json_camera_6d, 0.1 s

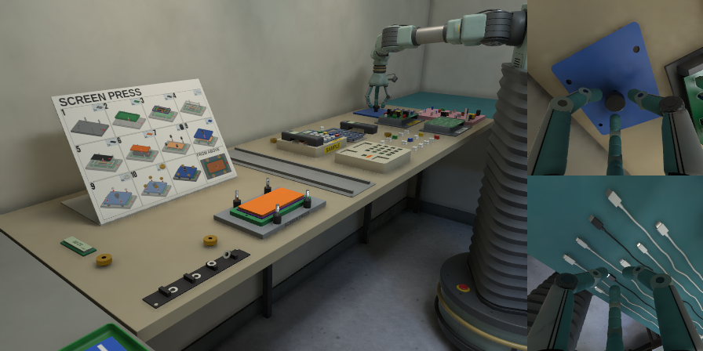R 1332 -359 1928, -1 94 34, 87 17 -45, 25, tips 0 -20 147, 18 10 147, -18 10 146. L 538 -339 2088, 0 94 33, 76 21 -61, 43, tips 0 29 147, 26 -15 147, -26 -15 147. Base. Camera 1229, 0 -94 -34
{"right": {"position": [1.332, -0.359, 1.928], "rotation": [0.485, -0.293, 0.824, 0.874, 0.171, -0.454], "gripper": 0.025, "thumb": [0.000, -0.020, 0.147], "index": [0.018, 0.010, 0.147], "middle": [-0.018, 0.010, 0.146]}, "left": {"position": [0.538, -0.339, 2.088], "rotation": [0.644, -0.259, 0.720, 0.765, 0.212, -0.608], "gripper": 0.043, "thumb": [0.000, 0.029, 0.147], "index": [0.026, -0.015, 0.147], "middle": [-0.026, -0.015, 0.147]}, "base": [0.000, 0.000, 0.000]}

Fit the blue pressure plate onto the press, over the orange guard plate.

{"right": {"position": [1.333, -0.358, 1.928], "rotation": [0.485, -0.292, 0.824, 0.874, 0.172, -0.454], "gripper": 0.025, "thumb": [0.000, -0.020, 0.147], "index": [0.018, 0.010, 0.147], "middle": [-0.018, 0.010, 0.146]}, "left": {"position": [0.538, -0.335, 2.089], "rotation": [0.644, -0.260, 0.719, 0.765, 0.213, -0.608], "gripper": 0.043, "thumb": [0.000, 0.029, 0.147], "index": [0.026, -0.015, 0.147], "middle": [-0.026, -0.015, 0.147]}, "base": [0.000, 0.000, 0.000]}
